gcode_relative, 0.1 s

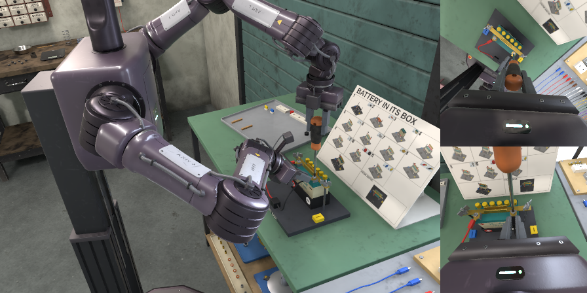R 532 -11 138, 76 21 -62, 27 -96 0, 8. L 560 -7 298, -1 0 -100, 76 -65 -1, 31. Base. Camera 278 -887 814, 1 85 -52, 99 -7 -8

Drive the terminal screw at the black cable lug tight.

T1 G91 G1 X0.0 Y0.0 Z0.0 A0.0 B0.0 C0.0 S0.0
T2 G91 G1 X-0.5 Y1.0 Z-0.1 A-0.2 B0.0 C-11.8 S21.7
